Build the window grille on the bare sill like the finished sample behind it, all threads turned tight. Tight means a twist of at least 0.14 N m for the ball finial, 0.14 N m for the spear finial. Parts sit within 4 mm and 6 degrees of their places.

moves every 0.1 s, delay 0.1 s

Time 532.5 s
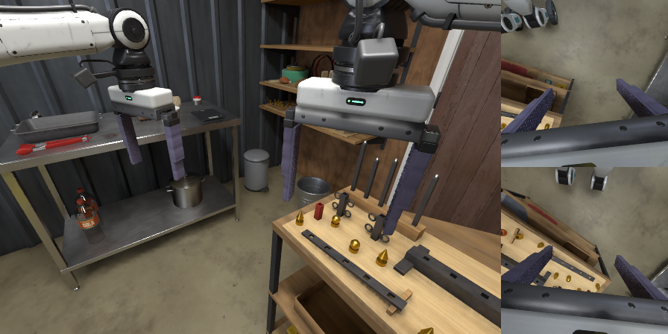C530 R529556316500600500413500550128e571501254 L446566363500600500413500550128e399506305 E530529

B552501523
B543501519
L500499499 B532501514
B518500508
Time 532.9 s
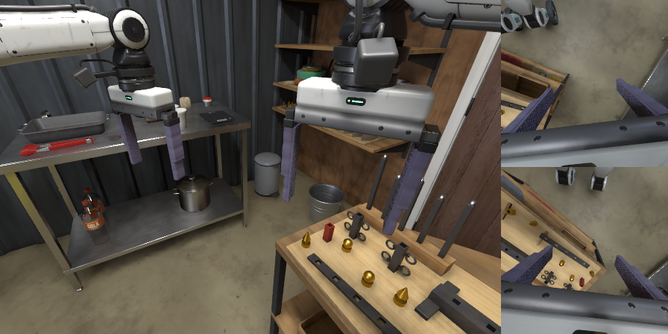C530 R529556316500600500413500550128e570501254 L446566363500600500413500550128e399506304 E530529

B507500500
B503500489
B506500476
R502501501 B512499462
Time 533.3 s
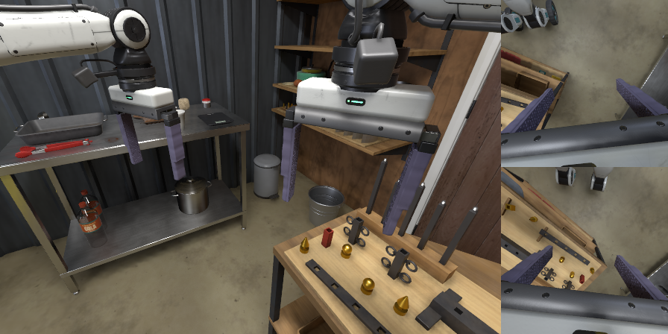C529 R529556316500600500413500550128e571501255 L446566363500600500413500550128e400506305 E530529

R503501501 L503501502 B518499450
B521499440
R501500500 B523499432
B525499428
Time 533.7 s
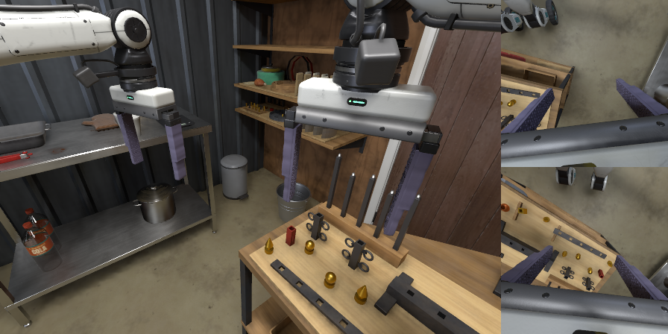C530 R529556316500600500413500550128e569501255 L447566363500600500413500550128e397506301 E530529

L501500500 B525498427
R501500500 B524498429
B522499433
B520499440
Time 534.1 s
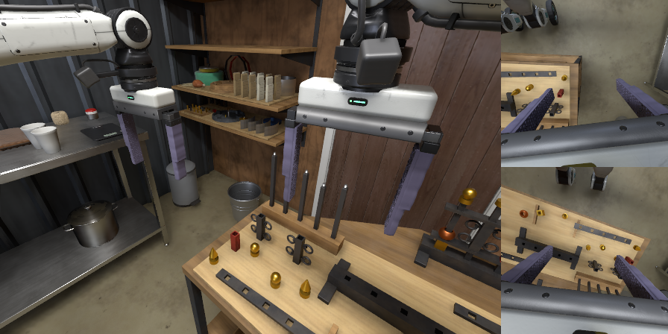C530 R529556315500600500413500550128e569501255 L447566363500600500413500550128e397506302 E530529

B517499450
R499500500 B513499462
L499499499 B508500475
L497499499 B503500489
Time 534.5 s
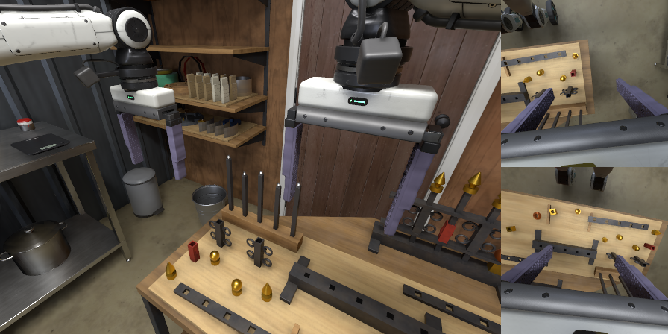C530 R529556316500600500413500550128e571501254 L447566363499600500413500550128e400506305 E530529

R498499500 L497500499
hold
R500500500
hold
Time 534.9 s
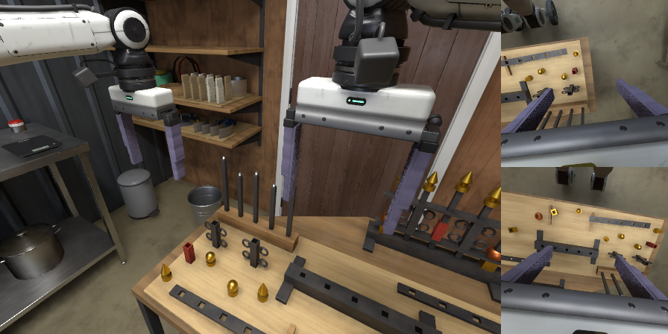C529 R529556316500600500413500550128e571501255 L446566363500600500413500550128e400506305 E530529

hold
hold
E499501
E483508
E454523
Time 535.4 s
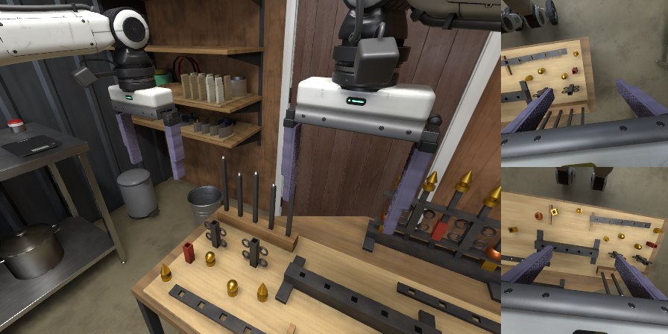C530 R527556316500600500412500548128e570501256 L444566362500600500412500548128e398506303 E529530

E422540
E399551
E396553
E414544
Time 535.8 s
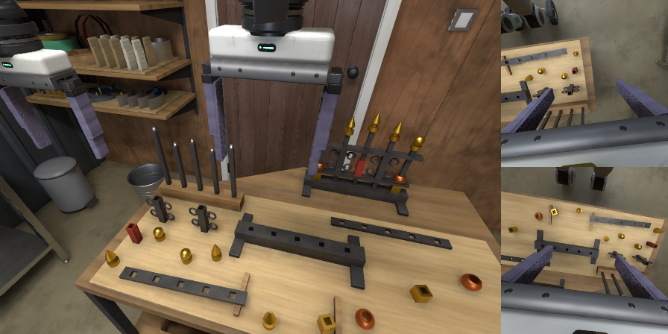C541 R493552322500600500401500513128e555497281 L399562334500600500401500513128e378502263 E508541

E446527
hold
hold
hold
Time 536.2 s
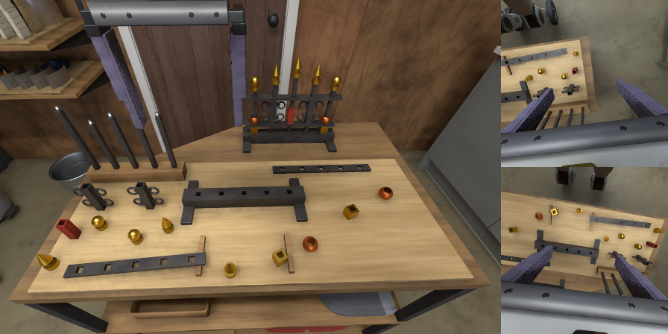C546 R476550320500600500400500494128e545495291 L381560315500600500400500495128e374500241 E497546

hold
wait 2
R510501501501511501460 L500500500500500500460
R521502503503524502460 L500500500500500500460
R532502505504535503460 L501500500500500500460
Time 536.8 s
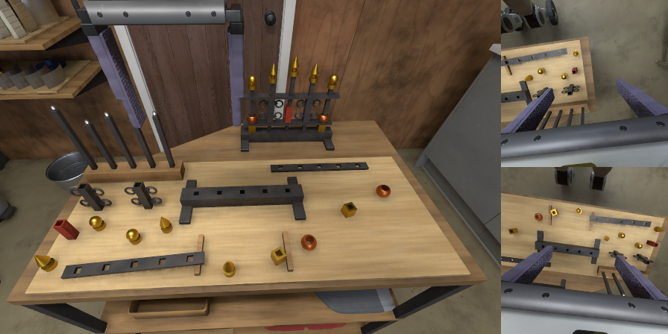C546 R479550320499600501400499506128e551493292 L381560315500600500400500494128e374500240 E497546

R538502506505541504500
R541503506505544504460e543484487 L500500500500500500460
R541503506505545505460e539484483 L500500500500500500460
R541503506504546506460e537487482 L500500500500500500460
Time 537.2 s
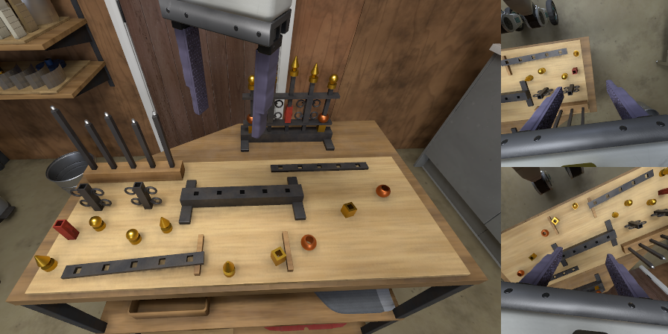C546 R493551323497599509417492555088e565489288 L381560315500600500400500494088e374500240 E497546

R541503506504545507460 L500500500500500500475
R541502507504545508460
R541502507504545509500
R540503506504544510469e533494476
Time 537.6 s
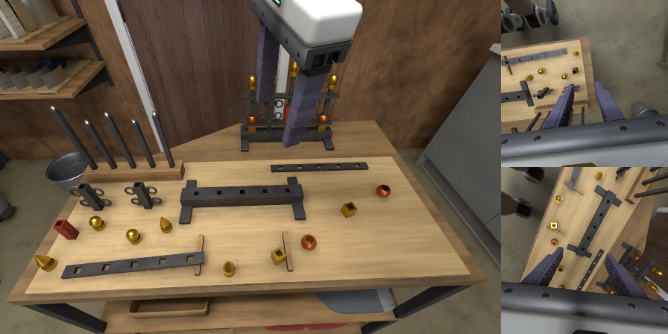C546 R511553326496598519472481594076e582484280 L381560315500600500400500494044e374500240 E497546

R541503506504544511500e531495474
R541502506504544512500e532501477
R541503506503544513500e536512483
R540503506503543515500e539522487
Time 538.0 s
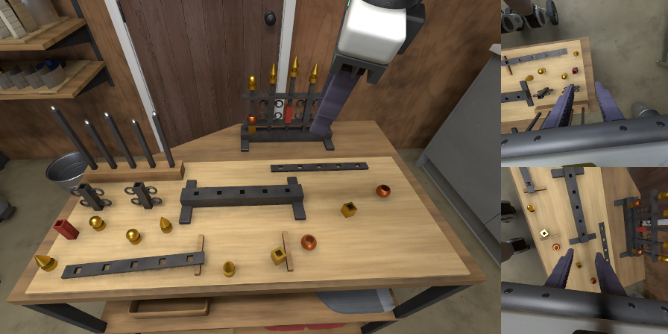C546 R529554328495596528539476589045e596483270 L381560315500600500400500494044e374500240 E497546

R541503506504543516500e540529488
R540502506504542515500e536529487
R538502506503539514500e530527487
R529502505502531512500
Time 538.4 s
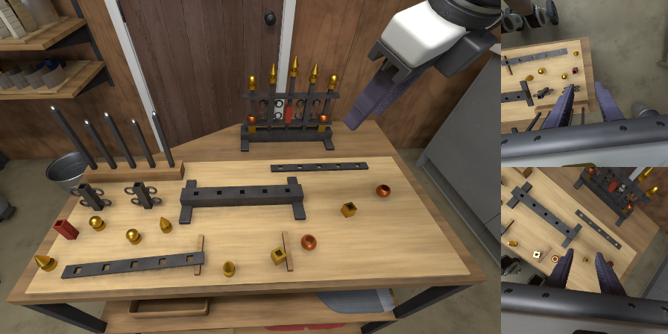C546 R546555331493593537588488545045e613494264 L381560315500600500400500494044e374500240 E497546

R521502504502522508500
R511500502501511504500
hold
hold
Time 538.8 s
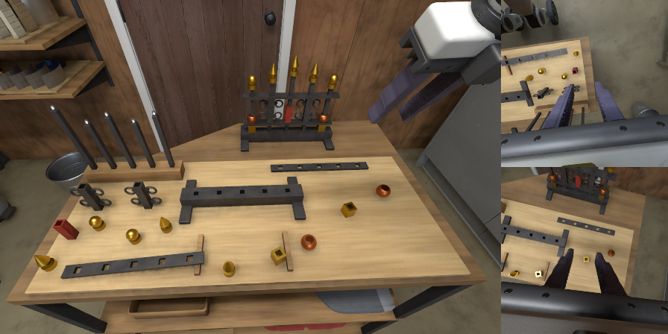C546 R556556333494591542599500513045e620501260 L381560315500600500400500494044e374500240 E497546

R499500500500500499500
hold
hold
hold
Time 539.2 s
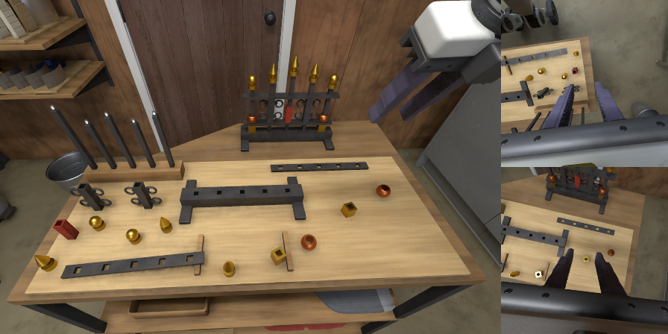C546 R556555333495591542599500512045e620500260 L381560315500600500400500494044e374500240 E497546

L500499501
L500499503502501501500
L500499506505501501500
L500497509507502501500
L501495512509503501500
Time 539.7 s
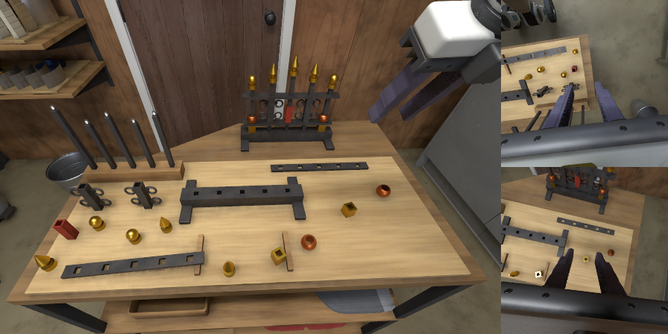C546 R556555333495591542599500513045e620500260 L381559316499600503400499495044e373500240 E497546

L502494516511504501500
L503492519513505502500e497500490
L505488522516506502500e497500488
L508483525518507502500e496503487
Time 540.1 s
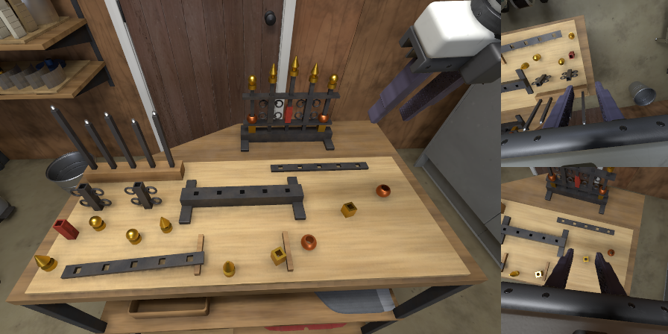C546 R556556333495591542599500513045e620500260 L382556324497597522400497502044e372502235 E497546

L511479526520508503500e495506487
L514473528523509503500e494508485
L519467528525510503500e493510484
L524460527527512503500e493511484
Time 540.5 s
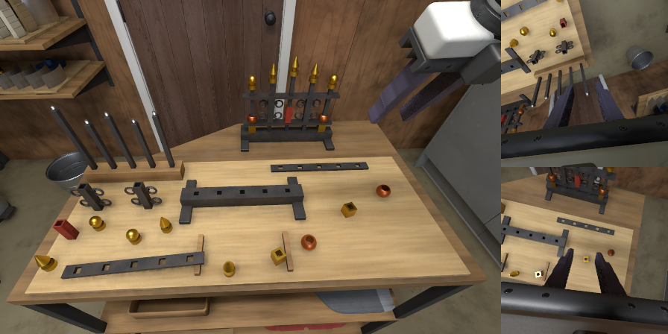C546 R556556333495591542599500513045e620500260 L387546336498585552401490513044e369504229 E497546

L528454525529514503500e493513484
L529450521530515505500e492517485
L526451518531516508500e492520488
L519455517531516512500e491524490
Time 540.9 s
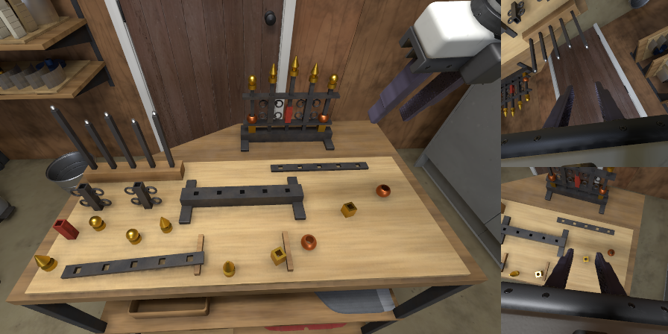C546 R556555333495591542599500513045e620500260 L399525346508556583407475526044e366510223 E497546

R500500500 L510463516531516517500e491527493
L501473517531514523500e491531496
L496484516531512528500e492535500
L496494513531511532500e493539501
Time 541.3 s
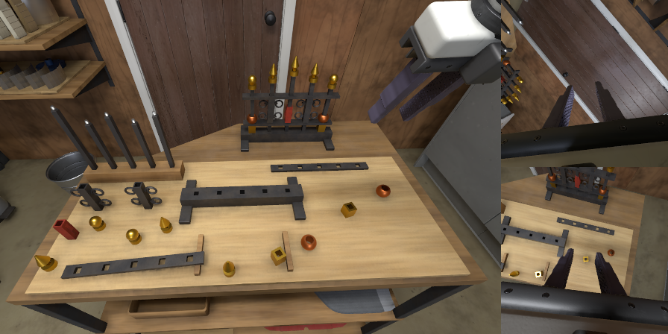C546 R556555333495591542599500513045e620500260 L402511353518518597427437525044e363523221 E497546

L503499507531510534500e495539502
L515498500531509532500
L529491491530510526500
L540483481527513519500
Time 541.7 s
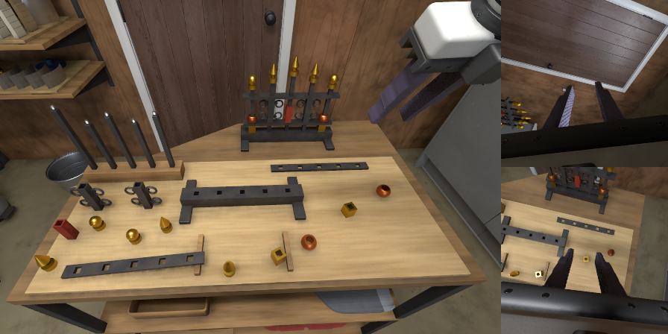C546 R556556332495591542599500513045e620500260 L406510355532485593468405496044e361538223 E497546

L549474472523516513500e501514507
L553476467518519510500e500507507
L556482463514521510500e501506510
L557492460512521512500
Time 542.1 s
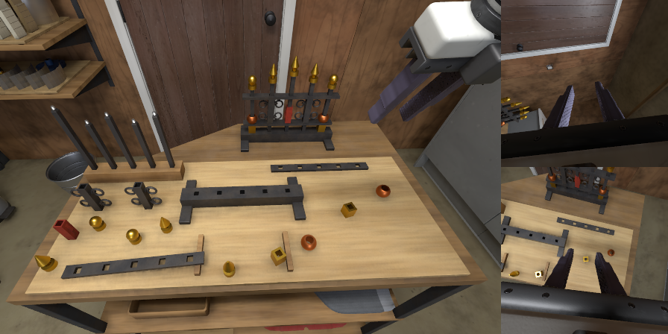C546 R556556333495591542599500513045e620500260 L425501345555467577481406472044e362543225 E497546

L557504458510522514500
L555514458508522517500
L551525460505520520500
L545534462503518523500
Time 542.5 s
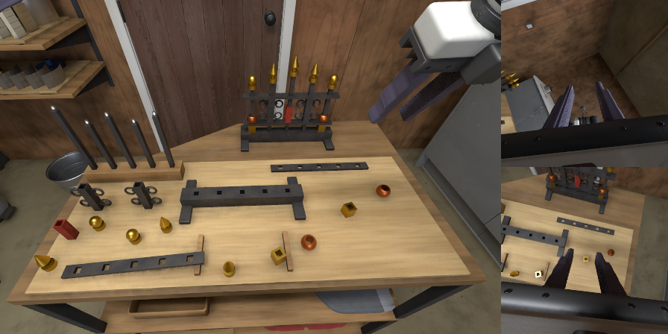C546 R556556333495591542599500513045e620500260 L450502327582471549490408462044e362544230 E497546

L538541465502516525500
L529547471500514526500e501495513
L520551478499511527500e502493514
L511552484499507529500e502492514
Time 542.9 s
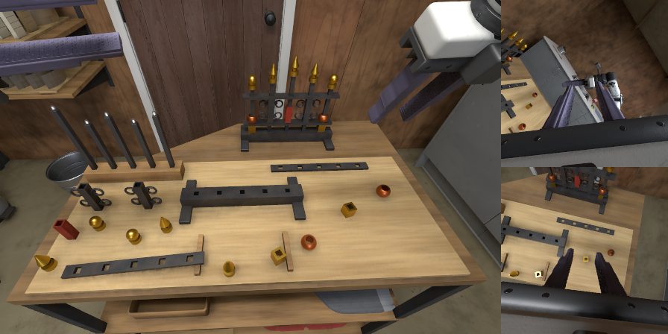C546 R556555333495591542599500513045e620500260 L467519312596503527514409460044e363543235 E497546

L502553490499503529500e503491513
L494550497499500529500e501491511
L486546503499498528500e502489513
L479541507500495527500e503490511
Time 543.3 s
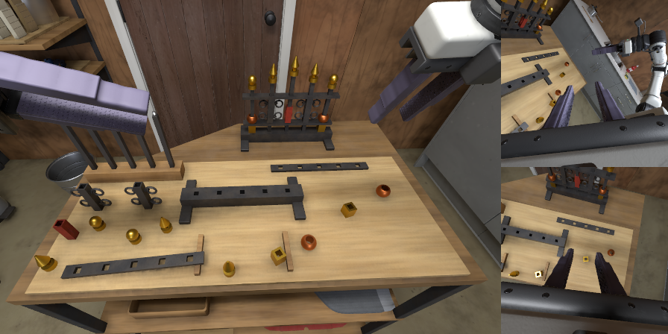C546 R556556333495591542599500513045e620500260 L468541307588543521548422460044e364540240 E497546

Re500500500 L473535511501492526500e502488508
L469528514502490525500e503488508
L467520516503489523500e503487507
L466514517503488521500e503487507
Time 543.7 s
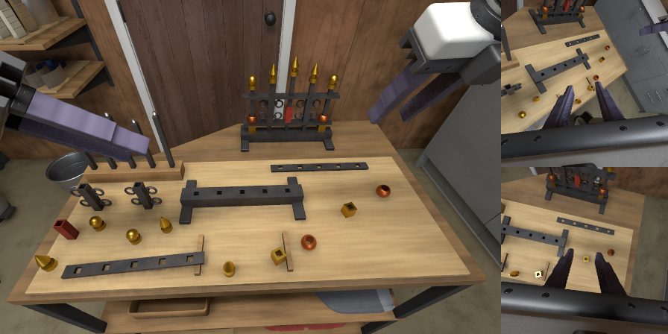C546 R556556333495591542599500513045e620500260 L456558313558575531581451468044e365534245 E497546

L465509517504488519500e503489506
L466504516505488517500e502489503
L467499515505488515500e502488502
L469496514505488513500e503489503
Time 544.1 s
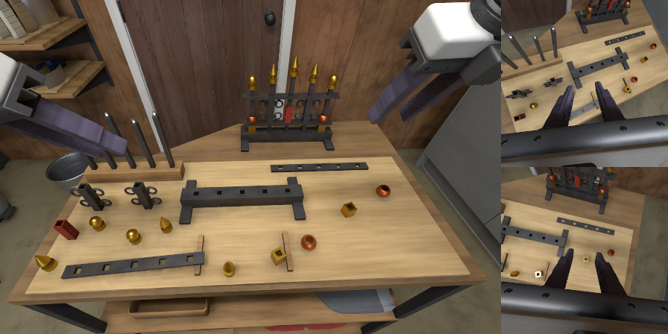C546 R556556332495591542599500513045e620500260 L442561319533585542594474480044e366530246 E497546

L473494512505489512500e501491502
L476493510505490510500e501494502
L480493508505492508500e501495501
L483494506504493506500e501495500
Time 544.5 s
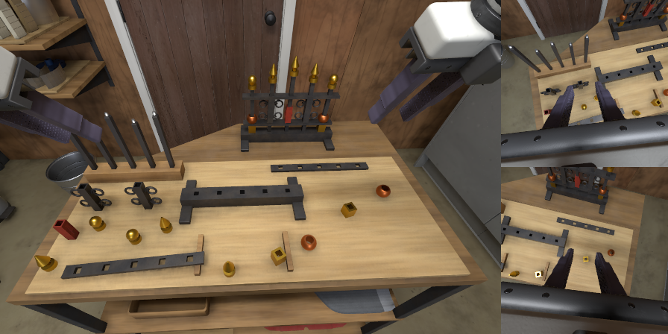C546 R556556333495591542599500513045e620500260 L430559324510585552600492495044e366526247 E497546

L487494505503495505500e501496501
L491496503502496504500e500496500
L496497502
hold
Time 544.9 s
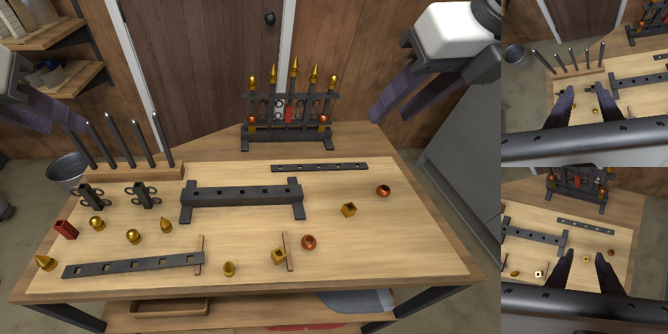C546 R556556333495591542599500513045e620500260 L424556326498582557600500503044e367524247 E497546

hold
L494510508501500500494
L487521517502500500500
L483529523502500500500
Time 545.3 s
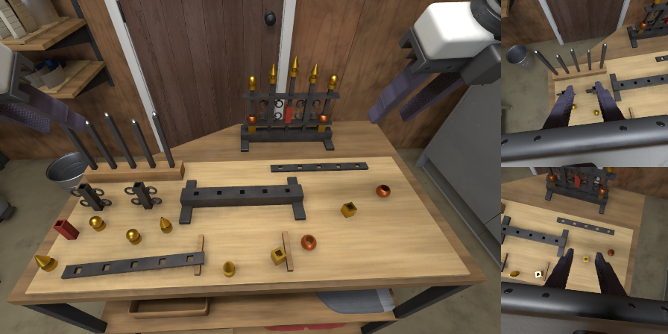C546 R556556333495591542599500513045e620500260 L422559329498582558600500504044e366526246 E497546

L481532526502500500500
L480533528503500500500
L480533528503499500500
L480533527503499500500
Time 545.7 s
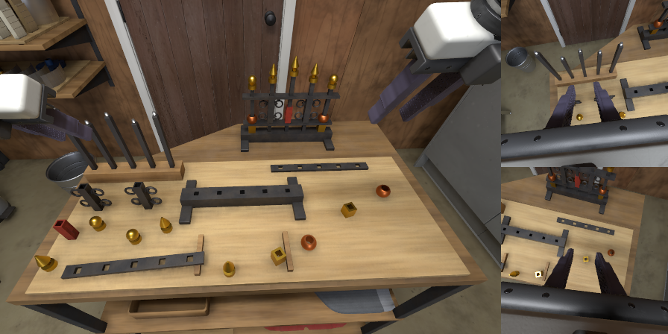C546 R556556332495591542599500513045e620500260 L415571339498580560600500504038e365530245 E497546

L480533527503500500500
L480532527503500500500
L482531527503500500500
L485525522
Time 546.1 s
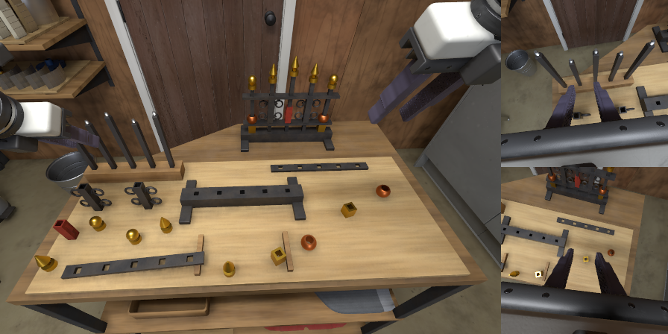C546 R556556333495591542599500513045e620500260 L405587352497578563600500504038e366536247 E497546

L489518516502500500500e503503506
L495509509e502499504
hold
L500499500
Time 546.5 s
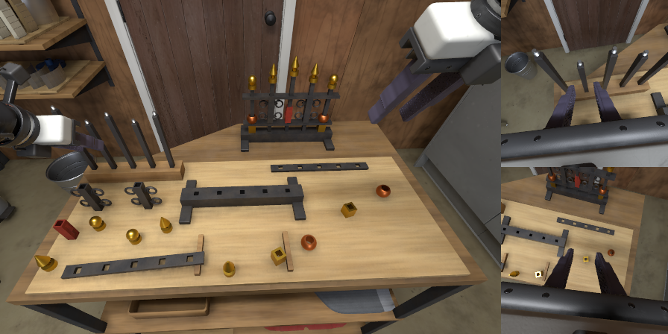C546 R556556333495591542599500513045e620500260 L401594358498577564600500504038e366536249 E497546

hold
hold
hold
L499511509
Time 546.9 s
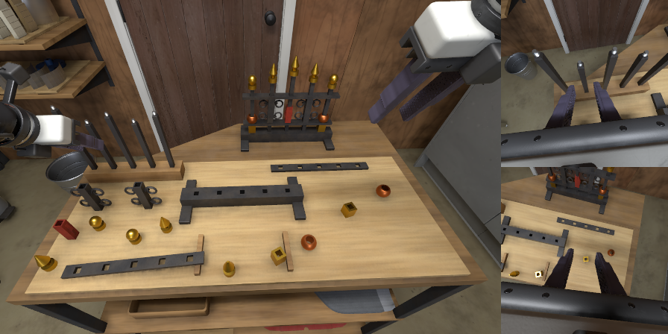C546 R556555333495591542599500513045e620500260 L401594358498576564600500504038e366536249 E497546

L499521517500499501500
L499525520
L500522518
L500516514
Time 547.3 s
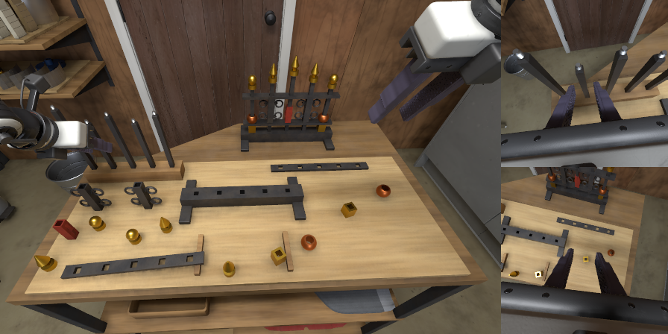C546 R556556332495591542599500513045e620500260 L401602365496577564600501505038e369538254 E497546

L500511510
L500506505
hold
hold
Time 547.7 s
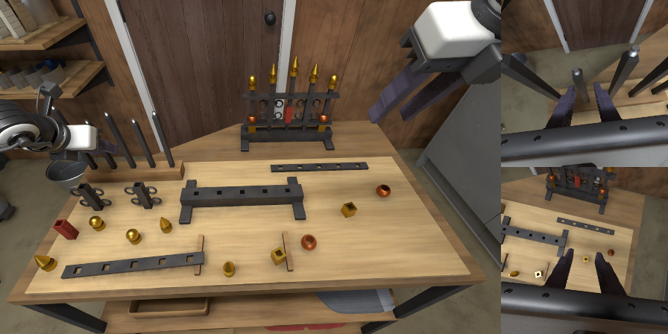C546 R556556333495591542599500513045e620500260 L401606368496576564600501505038e371540259 E497546

L499500500500500500462
L499500500
hold
hold
hold
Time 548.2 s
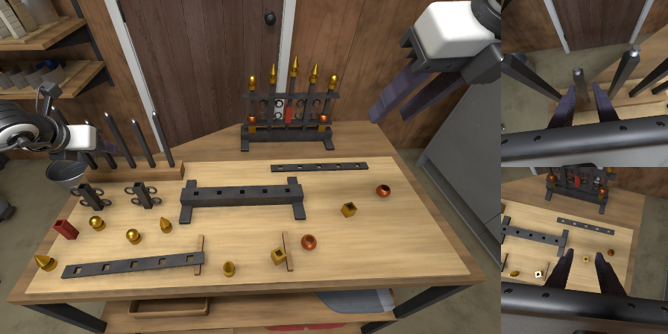C546 R556556333495591542599500513045e620500260 L401606368496576564600501505023e371540258 E497546

hold
L500497500
L500486500
L500472500
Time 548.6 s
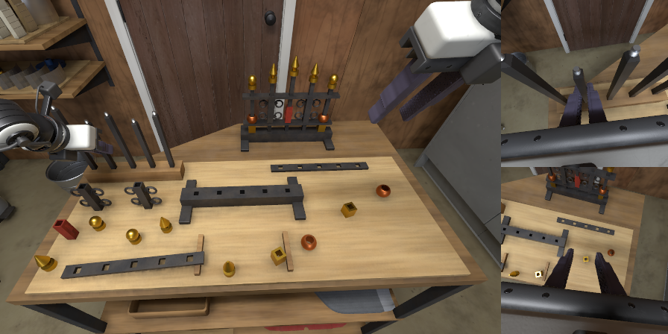C546 R556556332495591542599500513045e620500260 L401604368496577564600500505012e371540258 E497546

L500468500
L500472500
L501484500
L501494500
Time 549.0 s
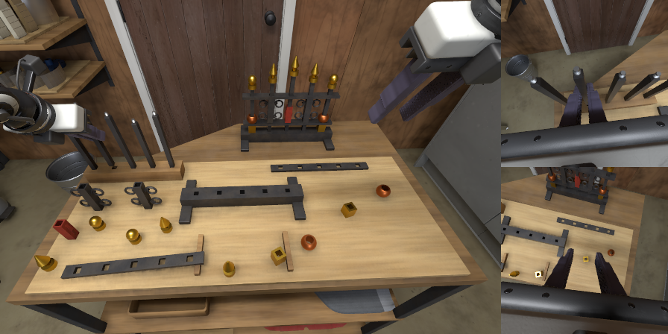C546 R556556333495591542599500513045e620500260 L401593368496577564600500505012e370537257 E497546

hold
hold
L508491488e497493493
L517481476
L524473468
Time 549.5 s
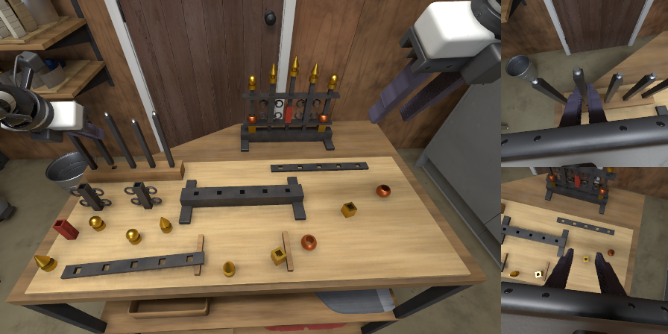C546 R556556332495591542599500513045e620500260 L403591364496576564600501505012e369534254 E497546

L527473465
L531475465
L535478466499501499500
L540483469
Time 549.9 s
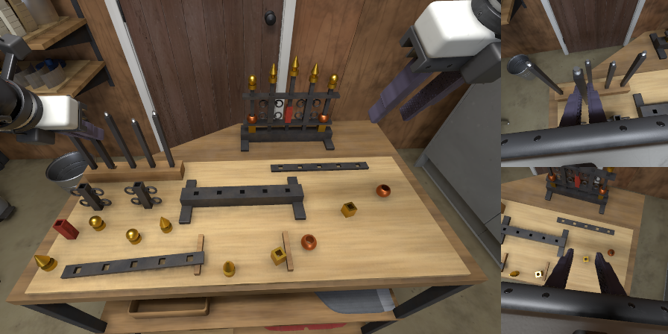C546 R556555333495591542599500513045e620500260 L414581352496576565600501505012e368532251 E497546

L545488473
L549493477e513489525
L551498481500501500500e518488531
L551504489e525492538
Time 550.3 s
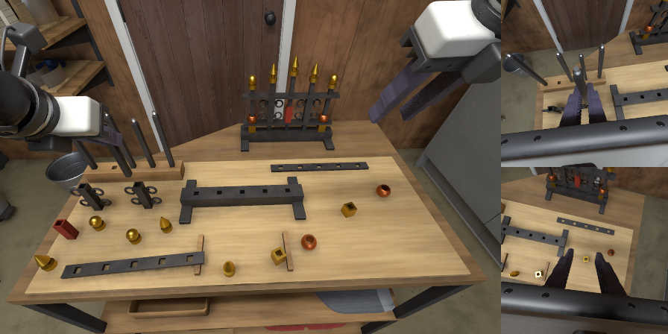C546 R556555333495591542599500513045e620500260 L433576340497577564600500504012e371529257 E497546

L551510499e532495543
L547516511e535500542
L541521521e535506537
L530526520e526510526
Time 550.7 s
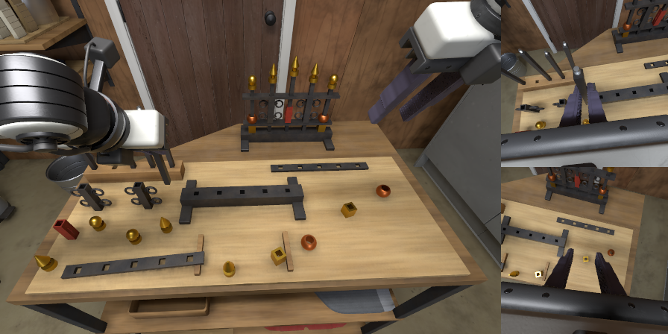C546 R556556332495591542599500513045e620500260 L456581340497577564600500504012e388528279 E497546

L519528515
L509528507
L502525502
L499515500
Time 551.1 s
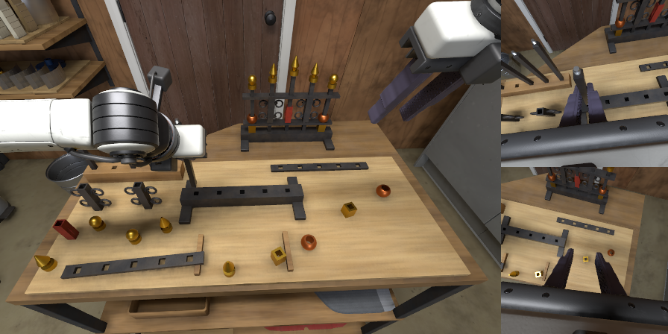C546 R556556332495591542599500513045e620500260 L464592346497577564600500504012e393532284 E497546

hold
hold
hold
hold
L500500500
